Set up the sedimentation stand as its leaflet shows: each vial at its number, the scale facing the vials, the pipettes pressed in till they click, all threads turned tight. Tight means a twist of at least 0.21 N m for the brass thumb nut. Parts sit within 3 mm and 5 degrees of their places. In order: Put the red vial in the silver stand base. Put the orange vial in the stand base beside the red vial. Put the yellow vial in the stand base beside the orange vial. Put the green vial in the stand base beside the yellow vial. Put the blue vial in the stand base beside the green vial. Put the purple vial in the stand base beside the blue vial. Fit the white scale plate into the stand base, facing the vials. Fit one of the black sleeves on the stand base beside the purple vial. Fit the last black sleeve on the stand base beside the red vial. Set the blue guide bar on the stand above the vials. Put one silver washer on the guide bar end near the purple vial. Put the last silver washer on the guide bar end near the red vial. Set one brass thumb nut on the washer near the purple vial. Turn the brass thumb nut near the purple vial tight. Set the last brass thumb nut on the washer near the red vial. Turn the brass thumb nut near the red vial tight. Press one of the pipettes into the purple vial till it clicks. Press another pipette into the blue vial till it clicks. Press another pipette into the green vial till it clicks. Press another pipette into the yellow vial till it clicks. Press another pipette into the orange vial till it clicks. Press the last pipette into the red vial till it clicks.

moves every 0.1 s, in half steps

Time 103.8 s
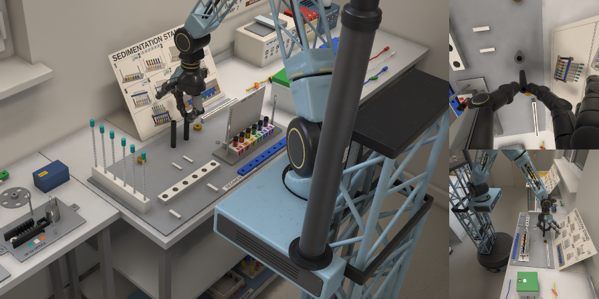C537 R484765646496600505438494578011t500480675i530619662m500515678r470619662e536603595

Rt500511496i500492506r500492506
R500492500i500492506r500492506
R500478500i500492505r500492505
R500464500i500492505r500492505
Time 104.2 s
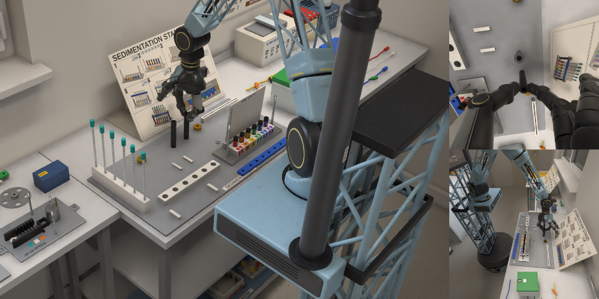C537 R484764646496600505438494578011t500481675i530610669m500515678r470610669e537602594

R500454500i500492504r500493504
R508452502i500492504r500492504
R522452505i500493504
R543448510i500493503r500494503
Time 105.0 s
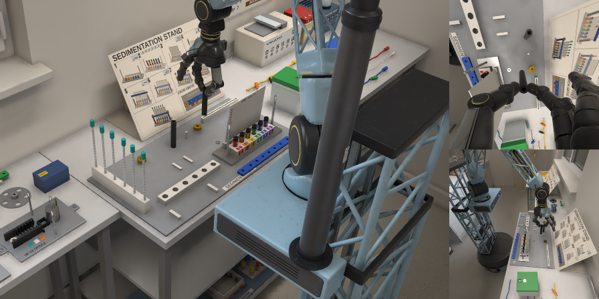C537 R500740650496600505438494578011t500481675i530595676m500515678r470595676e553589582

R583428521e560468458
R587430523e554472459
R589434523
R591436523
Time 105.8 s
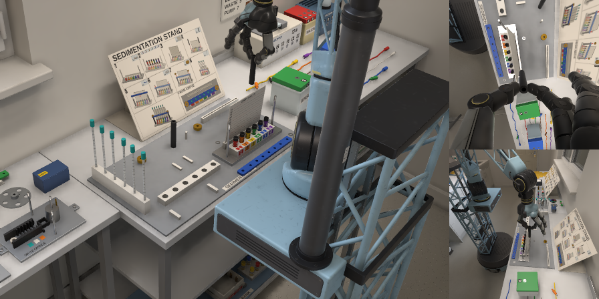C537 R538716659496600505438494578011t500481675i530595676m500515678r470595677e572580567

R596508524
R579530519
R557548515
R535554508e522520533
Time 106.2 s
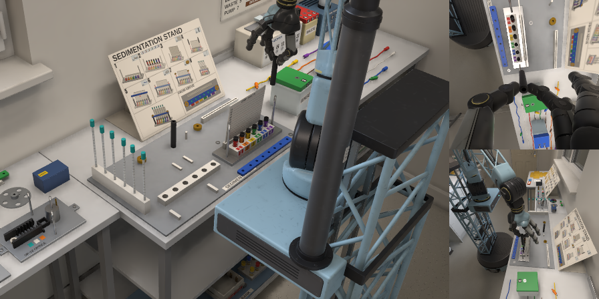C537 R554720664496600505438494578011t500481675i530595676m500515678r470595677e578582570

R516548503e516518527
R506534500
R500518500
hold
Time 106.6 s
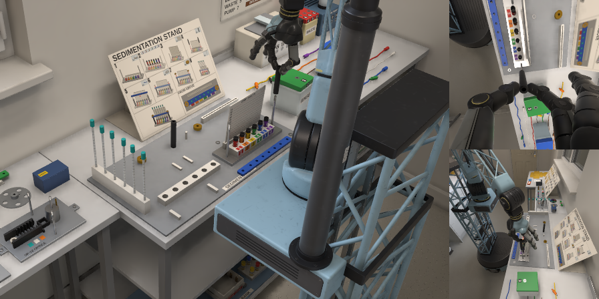C537 R557728664496600505438494578011t500481675i530595676m500515678r470595677e580585575

hold
hold
hold
R500500500
R502502500502500500500
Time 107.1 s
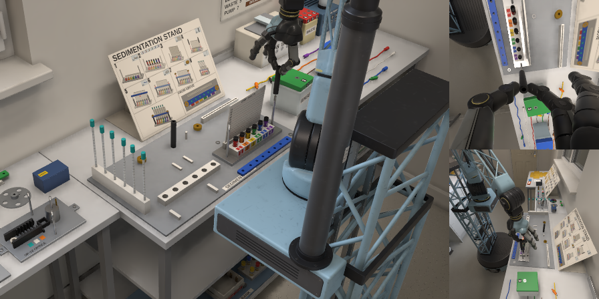C537 R557728664496600505438494578011t500481675i530595676m500515678r470595677e580585575

R504502500
R502502500
R500504500
R500508500
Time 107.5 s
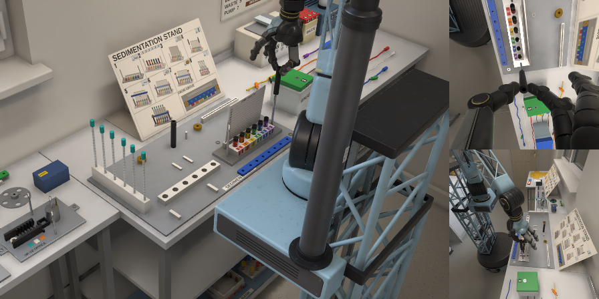C537 R557729665496600506438493578011t500481675i530595676m500515678r470595677e580585575

R500512500
R500512500
R500512500
R500510500
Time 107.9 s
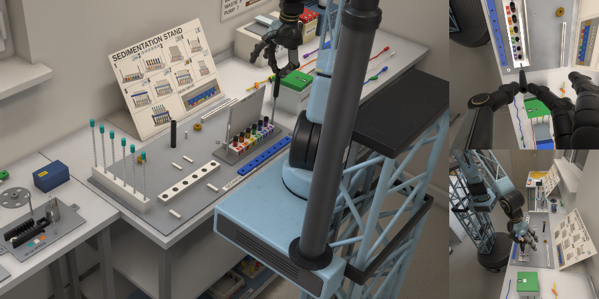C537 R557731664496600506438493578011t500481675i530595676m500515678r470595677e580586576

R500510500
R500512500
R500512498
R500512500
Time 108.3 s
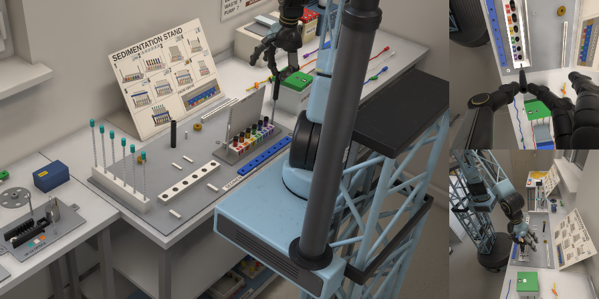C537 R557734664496600506438493578011t500481675i530595676m500515678r470595677e580587577

R502510502
R502508504
R498504502
R496502498
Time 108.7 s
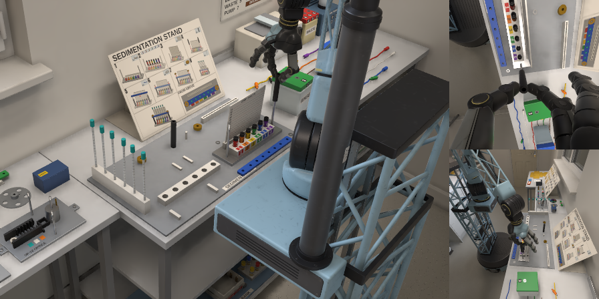C537 R557735665496600506438493578011t500481675i530595676m500515678r470595677e580588579

R496502496
R500502494
R504502496
R506504500
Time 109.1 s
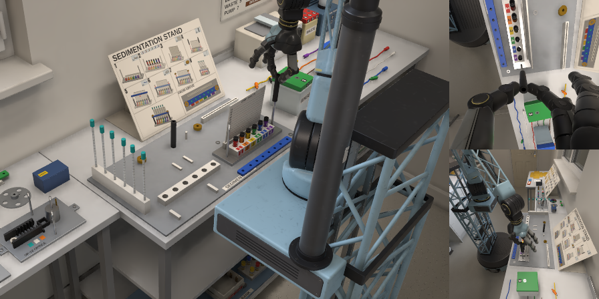C537 R557736664496600506438493578011t500480675i530595676m500515678r470595677e580587578

R504506504
R500508504
hold
hold
hold
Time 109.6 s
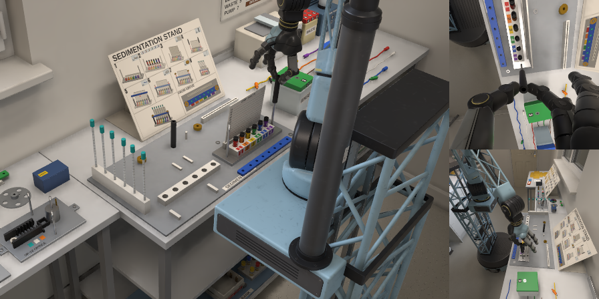C537 R557737665496600506438493578011t500480675i530595676m500515678r470595677e580588579

R500510500
R500526500
R500550500
R500568500
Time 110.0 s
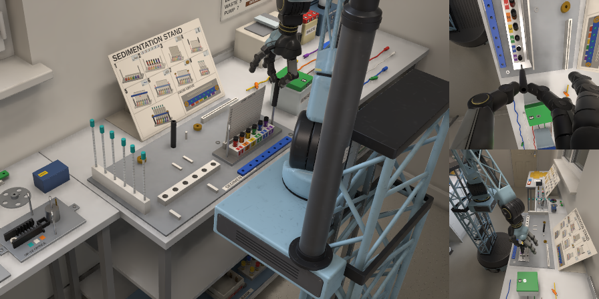C537 R558742665496600506438493578011t500480675i530595676m500515678r470595677e580590583

R498578498
R500578498
R500566498
R500552500
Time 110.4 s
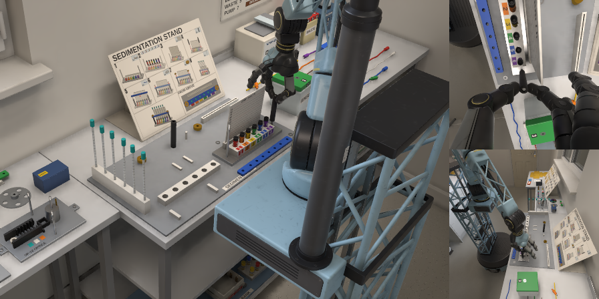C537 R557757665496600505438494578011t500480675i530595676m500515678r470595677e580597592

R500536498
R500522498
R500510500
hold
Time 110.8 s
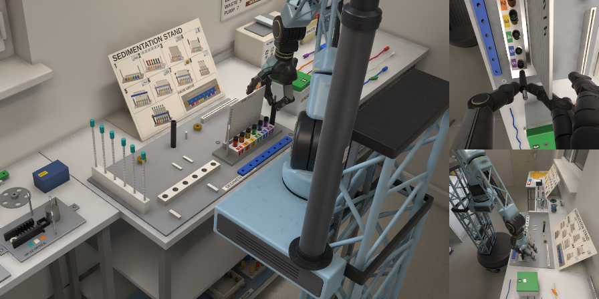C537 R557762665496600505438493578011t500480675i530595676m500515678r470595677e579600595

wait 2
Rt500506498m500491497
Rt500501500m500499500
R502500500500498500500t500499500m500501500
hold
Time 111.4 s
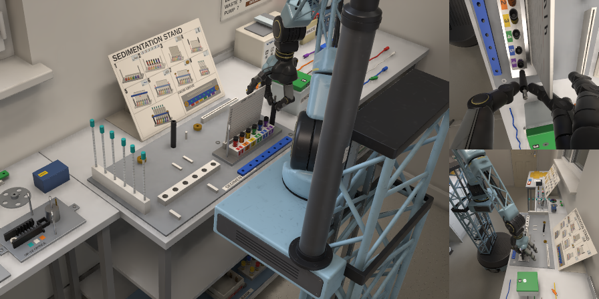C537 R557762665496600506437493577014t500479676i530595676m500517679r470595677e579600595

R500498500500496500500t500499499m500500499
R500496500t500498500m500500499
R500484500t500494500i500502499m500504500r500502499
R500468498t500491501i500514492m500511500r500516491
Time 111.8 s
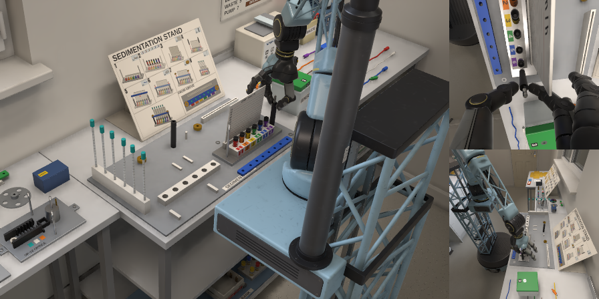C537 R557760665496600506436493576020t500476676i530596675m500519678r470596676e580600595

R498438498t500493500i500520489m500509500r500520488e510468461
R496414496t500497500i500518489m500505500r500519488
R486404497500498500500i500513491r500514490
R469412490500496500500i500511492r500510492
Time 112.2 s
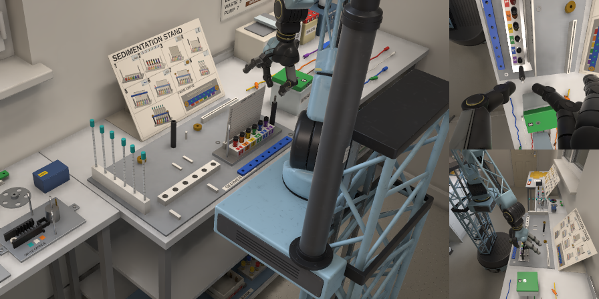C537 R555744664496600506435493576032t500471676i530617663m500526678r470618662e580592585

R445430481500494500500r500507494
R426450474498492500500i500505496r500505496
R408470467498490500500
R396488466498488500500
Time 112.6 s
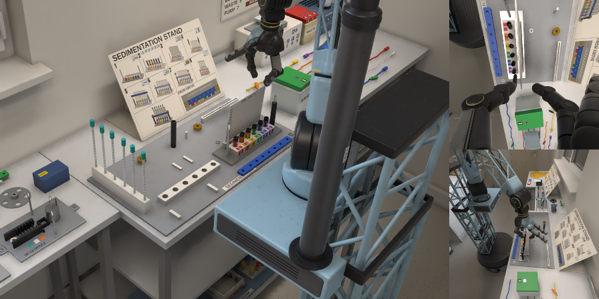C537 R540734658496600506431493572032t500471676i530624658m500526678r470625657e574586577

R394502462498488500500i500501499
R394512462500488500500
R394520464500488500500e461506512
R394524464500488500500i500502498
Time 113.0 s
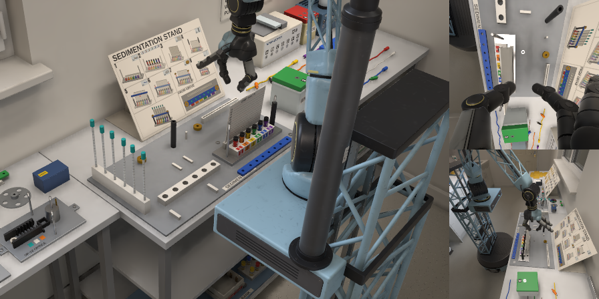C537 R518737651496600505425494566032t500471676i530623659m500526678r470625657e565586578

R396528464498488500500
R396532462498488502500
R398534464500488502500
R400536466500488500500
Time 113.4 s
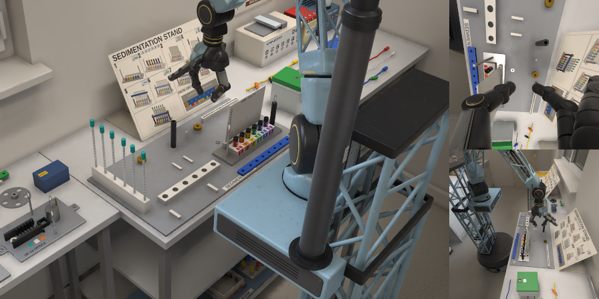C537 R497744643496600504420494559032t500471676i530623659m500526678r470625657e554589582

R400538466500488500500
R404540468500490500500
R420536471500492502500
R434532476500492502500
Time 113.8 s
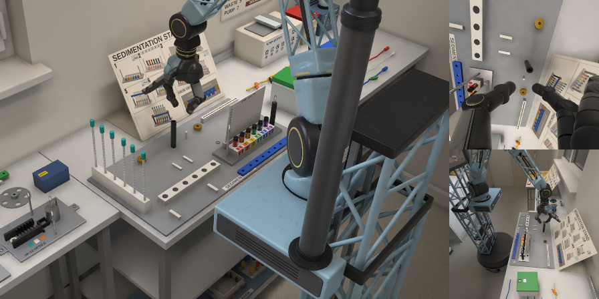C537 R479751637496600503416494554032t500471676i530623659m500526678r470625657e542594586

R455528485
R471526492500496500500
R488528495
R496530498
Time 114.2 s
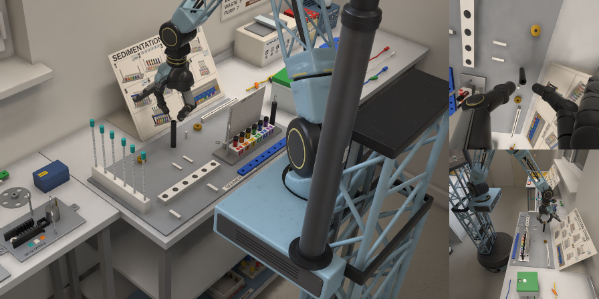C537 R474757635496600503415495552032t500471676i530623659m500526678r470625657e536598589

R502524500
R502512500
hold
hold
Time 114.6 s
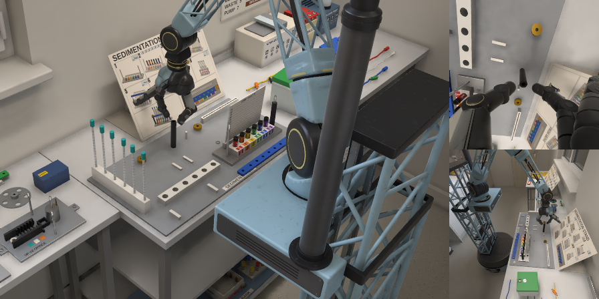C537 R474760635495600503415494552032t500471676i530623659m500526678r470625657e534600590

hold
R500512500t500501500i500502498m500498500
R500524500t500505500m500495500e495514516
R500530500
R500524500t500505500m500495500
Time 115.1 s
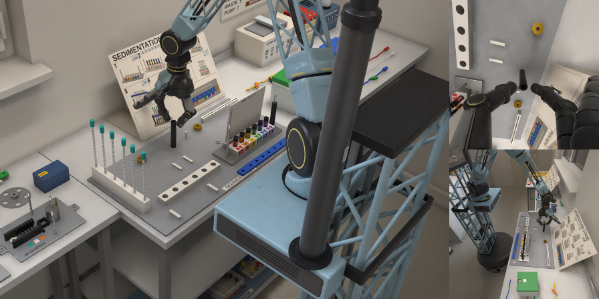C537 R474763635495600503415495552025t500474676i530622660m500523678r470625657e533602593

Rt500505500m500495500
R500504500t500505500m500495500
Rt500505500m500495500
Rt500505500m500495500
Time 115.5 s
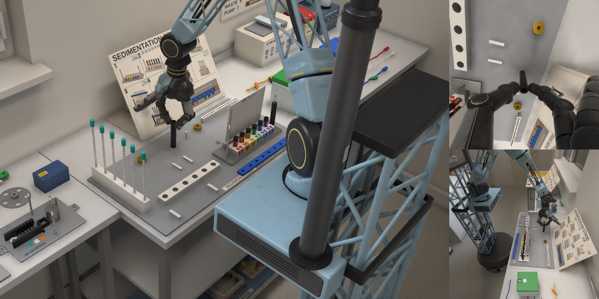C537 R474765635495600503415494552015t500479676i530622660m500518678r470625657e533603594

Rt500501500m500497499
Rt500505498i500500499m500490496r500496504
R500500500t500509496i500496503m500484493r500493506
Rt500511495i500493506m500483492r500493506
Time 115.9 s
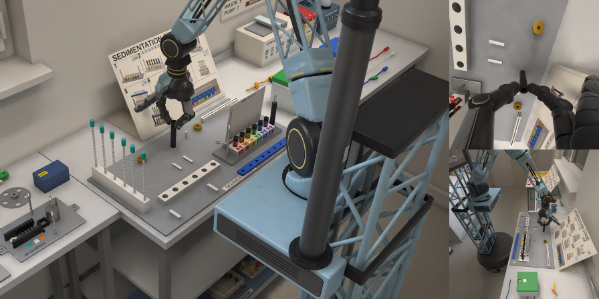C537 R474765635495600503415494552012t500480676i530618663m500516678r470622660e533603594

Rt500512496i500494505m500483493r500492506
R500492500t500511496i500495503r500492506
R500478500i500496503r500492506
R500464500i500498501r500492505
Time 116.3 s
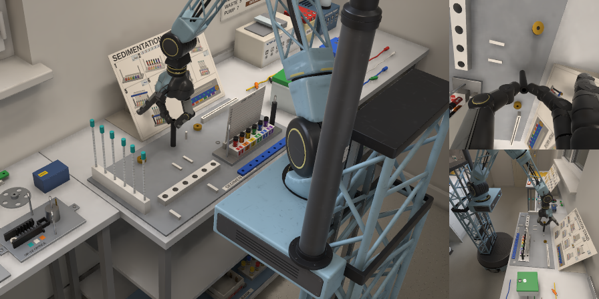C537 R474763635495600503415494552011t500481675i530608670m500516677r470612667e533602593

R500456498i500501499r500492505
R508458496r500493504
R522464493i500496502r500493504
R545464485
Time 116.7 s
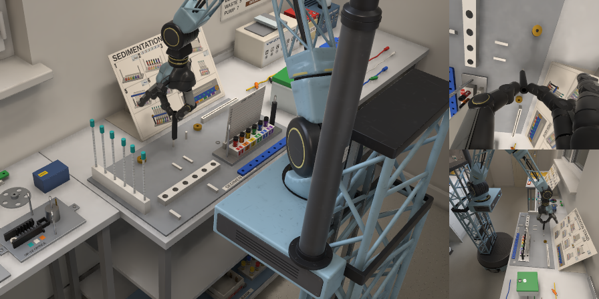C537 R476755634495600503415494552011t500481675i530607670m500516677r470603673e537597588

R569456478i500494503r500495502
R584444471i500494503r500496502
R590436469
R588434469i500495502r500496502
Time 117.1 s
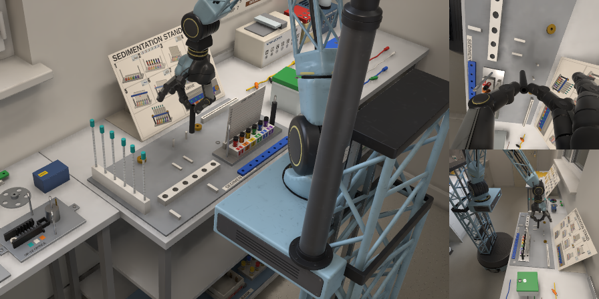C537 R491745629495600504415494552011t500481675i530600674m500516677r470598675e549586577

R588432469i500495502r500497501
R584432471
R579436473
R569450476
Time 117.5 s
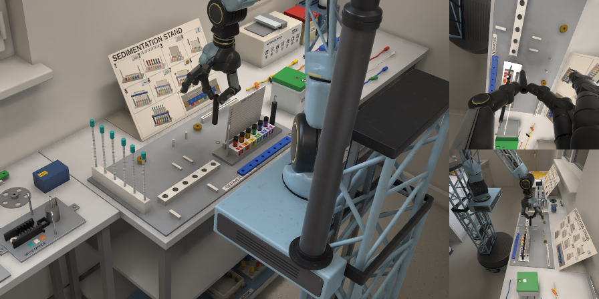C537 R509731623495600504415494552011t500481675i530596676m500516677r470595676e560577560

R557464481498500500500
R541482488
R526500492
R512510497
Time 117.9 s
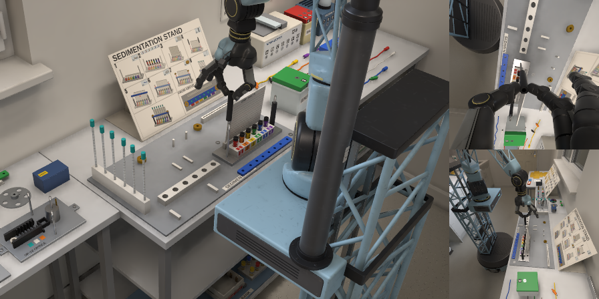C537 R518727620495600503415494552011t500481675i530596676m500516677r470595676e564573551

R504510500e507504510
Re506504506
hold
hold
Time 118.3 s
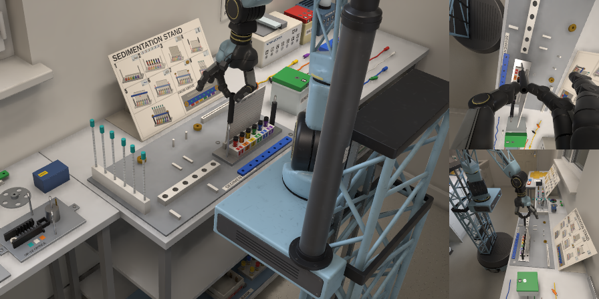C537 R518728620495600503415494552011t500481675i530596676m500516677r470595676e565574553

hold
R500502500
R500502500502500500500
R498502500
R500502500
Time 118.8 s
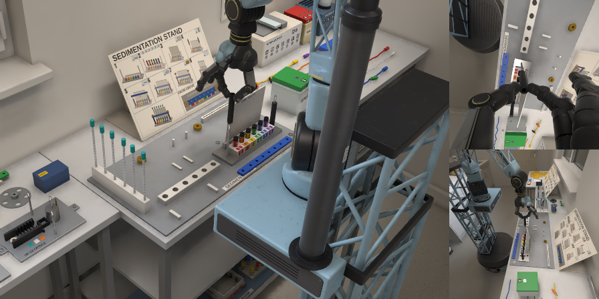C537 R518728620495600504415494552011t500481675i530596676m500516677r470595676e564574552

R500504500
R500508500
R500512500
R500514500
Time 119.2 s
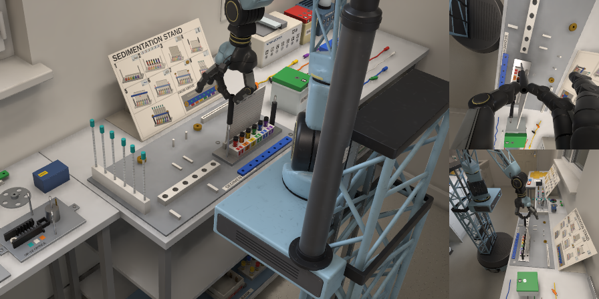C537 R518730620495600504415494552011t500481675i530596676m500516677r470595676e564574554

R502512500
R500510500
R500510500
R500512500
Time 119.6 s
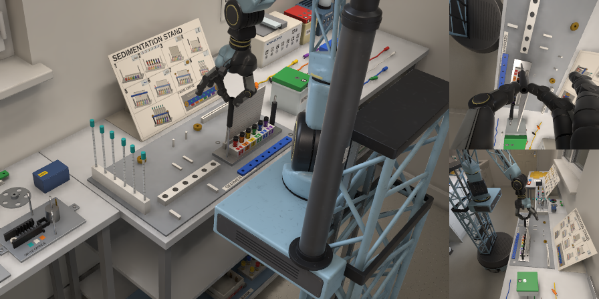C537 R518732620495600504415494552011t500481675i530596676m500516677r470595676e564575556

R500512500
R500510500
R500510502
R502510502
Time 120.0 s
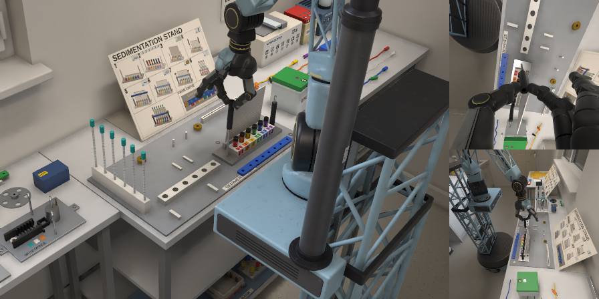C537 R518735620495600504415494552011t500481675i530596676m500516677r470595676e564576558

R498506502
R496504500
R496502496
R502502494
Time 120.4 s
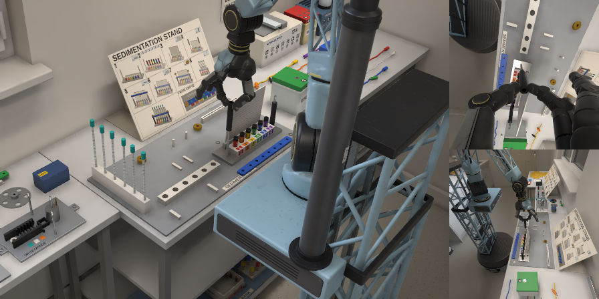C537 R518736620495600504415494552011t500481675i530596676m500516678r470595676e564577559

R506500496
R506502500
R502504504
R500506504500500498500
